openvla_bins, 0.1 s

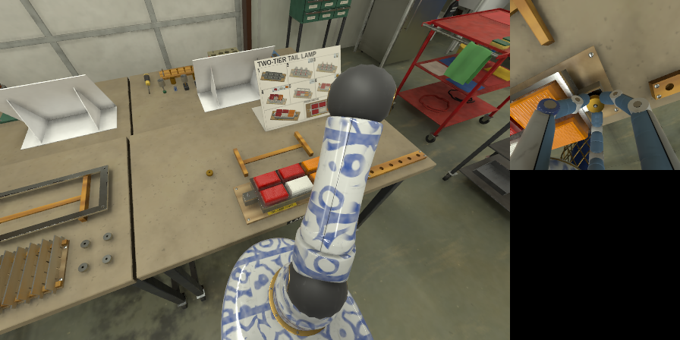R 314 -26 814, -1 61 79, 83 44 -33, 20, tips 0 -18 146, 17 7 145, -14 12 146. Base. Camera 1547, 0 -61 -79

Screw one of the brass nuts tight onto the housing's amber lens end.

128 128 128 128 129 130 10 128 128 128 128 128 128 128 128 128 128 128 128
